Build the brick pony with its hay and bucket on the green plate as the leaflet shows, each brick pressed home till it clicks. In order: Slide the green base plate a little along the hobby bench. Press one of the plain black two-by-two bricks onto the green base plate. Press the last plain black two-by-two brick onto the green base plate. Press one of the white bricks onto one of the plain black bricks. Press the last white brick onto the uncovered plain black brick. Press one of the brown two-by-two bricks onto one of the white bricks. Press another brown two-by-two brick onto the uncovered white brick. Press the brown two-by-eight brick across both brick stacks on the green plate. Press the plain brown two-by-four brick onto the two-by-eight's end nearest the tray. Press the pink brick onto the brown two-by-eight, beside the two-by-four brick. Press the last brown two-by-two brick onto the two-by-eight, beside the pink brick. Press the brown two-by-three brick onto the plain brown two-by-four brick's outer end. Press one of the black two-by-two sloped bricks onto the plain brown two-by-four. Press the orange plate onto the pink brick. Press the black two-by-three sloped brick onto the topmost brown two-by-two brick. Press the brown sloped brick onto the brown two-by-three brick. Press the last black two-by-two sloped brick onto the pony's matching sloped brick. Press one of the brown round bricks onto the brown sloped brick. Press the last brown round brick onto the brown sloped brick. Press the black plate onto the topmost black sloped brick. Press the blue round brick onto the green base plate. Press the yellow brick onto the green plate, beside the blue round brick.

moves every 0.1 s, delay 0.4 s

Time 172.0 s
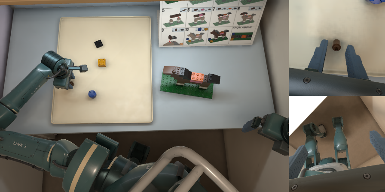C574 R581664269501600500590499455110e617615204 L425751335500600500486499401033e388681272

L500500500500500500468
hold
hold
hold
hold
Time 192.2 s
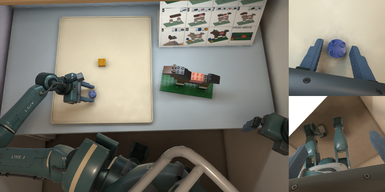C574 R581664269501600500590499455110e617615204 L447752324556583502504500400048e386686257

hold
hold
hold
L505492502e500502500
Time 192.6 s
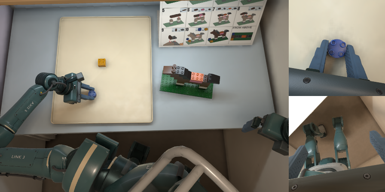C574 R581664269501600500590499455110e617615204 L447752324556583502504500400030e386686257

L514484504500501500500e501501508
L530480509500502500500e501495523
L546481514500504500500e504490542
L555484518500504500500e509483556
L558487519500504500500e514476561
L558491517500504499500
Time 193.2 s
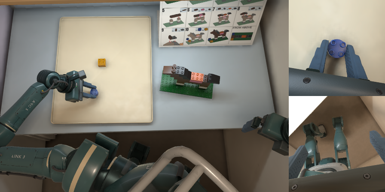C574 R581664269501600500590499455110e617615204 L451748325556583502503500400030e386686258

L558494518500504499500
L558496518501504499500
L558498518501504500500
L559500519500504500500
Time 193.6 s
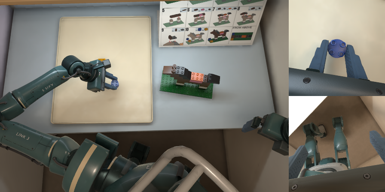C574 R581664269501600500590499455110e617615204 L475741333555583498497500400030e390679280

L557504519500504499500
L553509517501504499500
L546512515501503499500e546499528
L531514511
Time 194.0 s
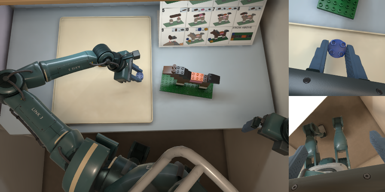C574 R581664269501600500590499455110e617615204 L500740340555583494490500400030e405670306

L515514506500501500500
L505509503
hold
hold
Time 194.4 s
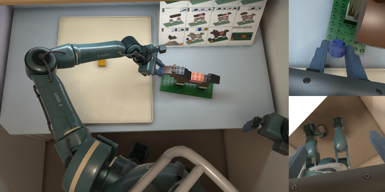C574 R582664269501600500590499455110e617615204 L523745347555583491485500401030e429668324

hold
hold
L501503500500499500500
L503507499
L503508499
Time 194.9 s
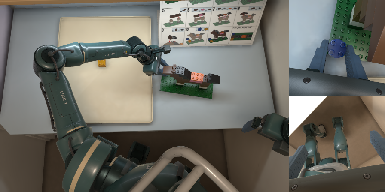C574 R581664269501600500590499455110e617615204 L524747348555583491484500401030e431670325

L501507500
L500506500
L500506500
L499506500
L498508499500500501500
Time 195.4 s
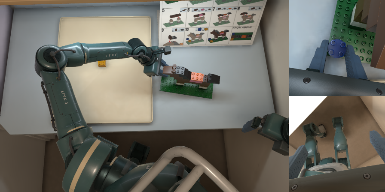C574 R581664269501600500590499455110e617615204 L525749348555583492485500401030e432670325

L498511499500500502500
L497513498499500503500
L497512498
L497511498
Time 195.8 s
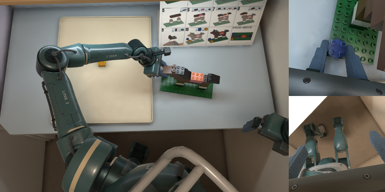C574 R581664269501600500590499455110e617615204 L525751348556583492485500401030e432671325

L498506499500500501500
L499501500
L500500500500500500500
hold
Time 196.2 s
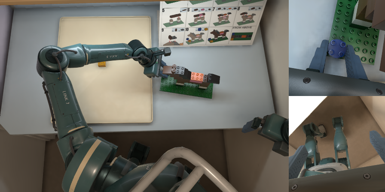C574 R581664269501600500590499455110e617615204 L525752348555583492485500401030e433672326

hold
hold
L500499500500500500510
L500499500500500500508
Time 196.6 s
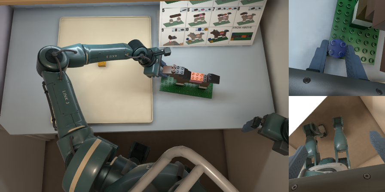C574 R581664269501600500590499455110e617615204 L525752348555583492485500401030e433672325

hold
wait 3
L495497501500501501500
L487492501501504503500
L477487502502510508500
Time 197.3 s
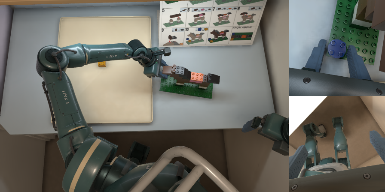C574 R581664269501600500590499455110e617615204 L525752348555583492485500401038e433672326

L466485503504518514500
L459486504506523517509
L456488505508525518500e497483497
L455490506510526518500e496483496
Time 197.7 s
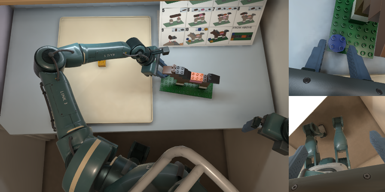C574 R581664269501600500590499455110e617615204 L521749348552585490481500402038e431671325

L455491506511526517500e492487494
L455492507512525516500e485494491
L454492509514526515500e481499489
L456494510516525513500e475503485
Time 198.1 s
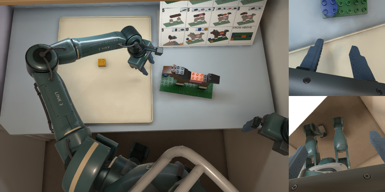C574 R581664269501600500590499455110e617615204 L503743350526596486449501414047e428665323

L456494510517525512500e470509481
L456495510518526510500
L457498511519525509500
L461501511518524506500
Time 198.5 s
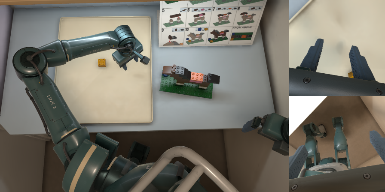C574 R581664269501600500590499455110e617615204 L484740353501600500420501440047e422662319

L463505510517523504500
L471508507514517503500
L481512504509510502500
L491511502504505501500
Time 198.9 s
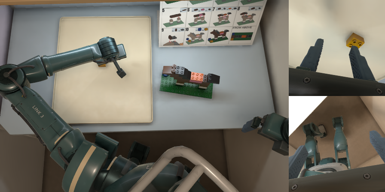C574 R581664269501600500590499455110e617615204 L464738358494595531402501479047e404668304

hold
hold
hold
L500509500
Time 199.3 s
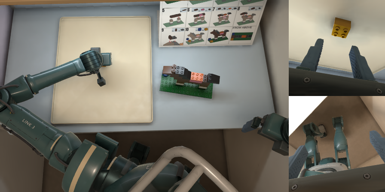C574 R581664269501600500590499455110e617615204 L455742360498589545400500497047e396673294

L500518500
L500521500
L500518500
L500512500
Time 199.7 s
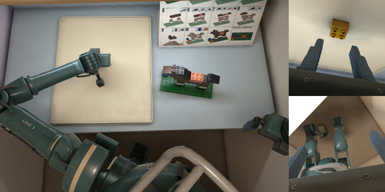C574 R581664269501600500590499455110e617615204 L455743360499589546400500498047e396674293

L500507500
hold
hold
L500500500500500500472
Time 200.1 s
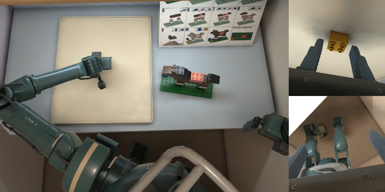C574 R581664269501600500590499455110e617615204 L454752360498589545400499497047e397674296

hold
hold
hold
hold
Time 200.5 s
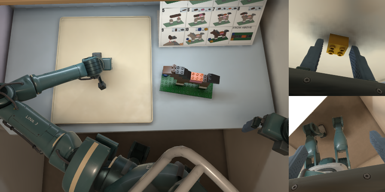C574 R581664269501600500590499455110e617615204 L455753360499589546400500497042e398674297

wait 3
L503493496
L509485491500501500500
L522481482500502500500
L534480474500503500500
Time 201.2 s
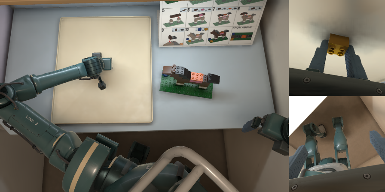C574 R581664269501600500590499455110e617615204 L455753360499589546400500497031e398674297

L542484470500504500500
L546488471500504500500
L549492473500504500500
L551494475500504500500
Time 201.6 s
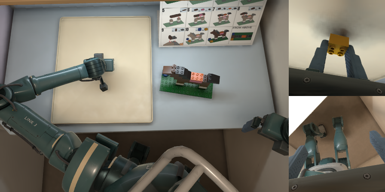C574 R581664269501600500590499455110e617615204 L461746354499589546400500499031e399673298

L552497477499504499500
L553499480499504499500
L554501483500504500500
L555504486500505500500
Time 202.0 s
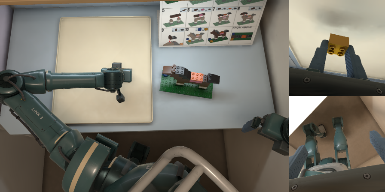C574 R581664269501600500590499455110e617615204 L481741343502589546400499505031e411669312

L551509490500504499500
L544513493499503499500
L530514496
L515513499500502500500
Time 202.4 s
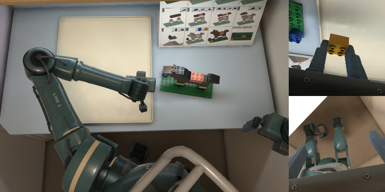C574 R581664269501600500590499455110e617615204 L505741334505589546401499511031e435668326

L505508500
hold
hold
hold
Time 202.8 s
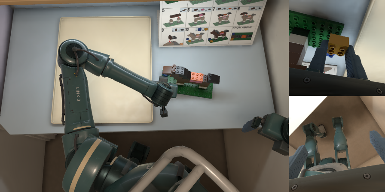C574 R582664269501600500590499455110e617615204 L520746332506589545401500515031e449671330

hold
L500503502
L500506503
L500507502
L501506501
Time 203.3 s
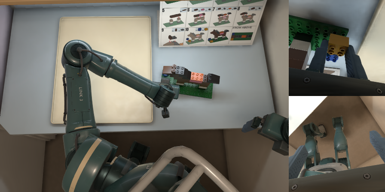C574 R581664269501600500590499455110e617615204 L521748332507589545401500516031e451672331

L501506500
L500506500
L499507500
L498510500499500501500
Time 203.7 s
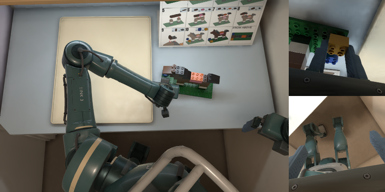C574 R581664269501600500590499455110e617615204 L521750333507589545401500516031e451674331

L498512499
L497514499498499501500
L497515499
L497514499
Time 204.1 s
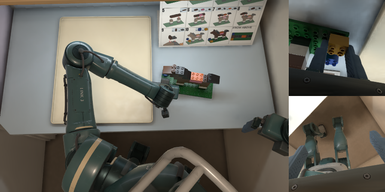C574 R581664269501600500590499455110e617615204 L521751333507589545401500516031e451674331

L498510499498500501500
L499505500498500500500
L500504500
hold
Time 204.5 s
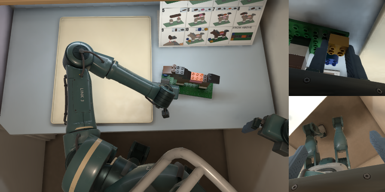C574 R581664269501600500590499455110e617615204 L521751333507588546401500515031e451675331

hold
hold
L500501500500500500500
L500499500
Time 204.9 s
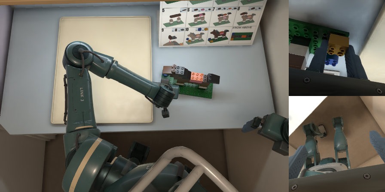C574 R581664269501600500590499455110e617615204 L521751333507589545401500515031e451674331

L500498499
hold
L500500499
hold
L500503500
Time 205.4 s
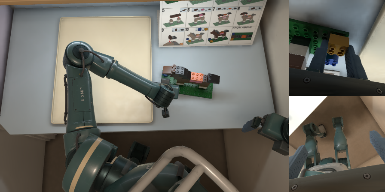C574 R581664269501600500590499455110e617615204 L521751333507589545401500515031e451674331

L500505500
L499506499499500501500
L499508499
L498511499498500501500
L497511499
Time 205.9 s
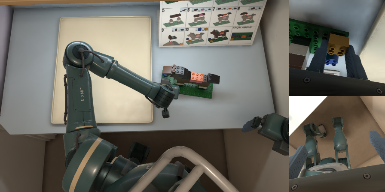C574 R581664269501600500590499455110e617615204 L521751333507589545401500515031e451675331

L497511499497500501500
L497510499
L499505499498500501500
L500501500499500500500
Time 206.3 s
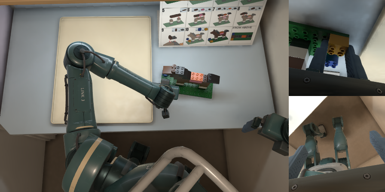C574 R581664269501600500590499455110e617615204 L521752333507589546401500515031e451675331

L500500500
hold
hold
hold
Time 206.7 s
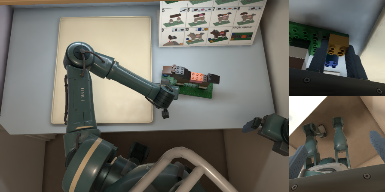C574 R581664269501600500589499455110e617615204 L521752333507589546401500516031e451675331

L500500500499500500510
L500500500499500500508
hold
hold
L501495497
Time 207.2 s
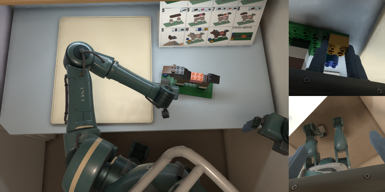C574 R581664269501600500590499455110e617615204 L521752333507589545401500516034e451675331

L501487493501500500500
L504474485501500500521
L509461475e514480501
L513456470e521474501
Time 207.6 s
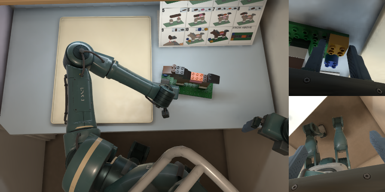C574 R581664269501600500590499455110e617615204 L521752333507589545401500516039e451675331

L515457469
L513467474
L509484482
L506494490
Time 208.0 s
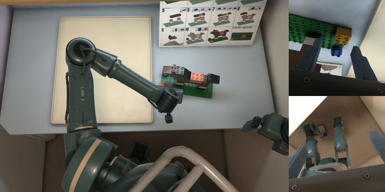C574 R581664269501600500589499455110e617615204 L524739325507589545401500516057e454670331

L503499496
hold
hold
L500500500
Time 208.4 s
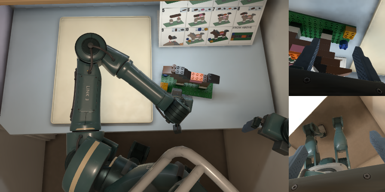C574 R581664269501600500590499455110e617615204 L529727315507589546401499515060e463662331

hold
hold
hold
hold
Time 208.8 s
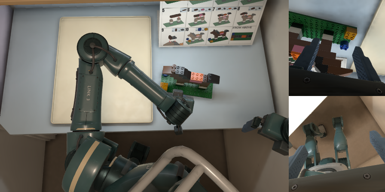C574 R581664269501600500590499455110e617615204 L530727314507589545401499515060e465662331

hold
hold
hold
hold
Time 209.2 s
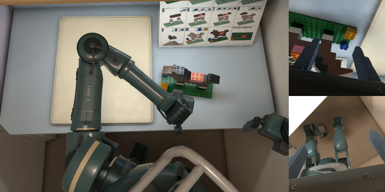C574 R581664269501600500590499455110e617615204 L530727314507589545401499515060e465662331

done
